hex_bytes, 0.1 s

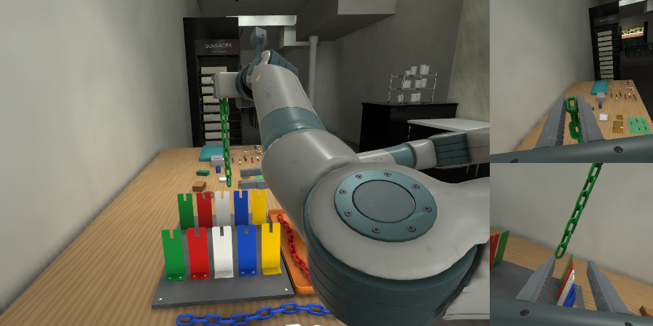R -8 258 761, -100 6 -3, -4 -24 97, 56. L -57 9 723, -40 10 91, 92 0 40, 20. Camera 437, -1 27 96, 100 3 0

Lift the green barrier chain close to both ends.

7F888E7BD82B7818768FE80E772896800800800E38
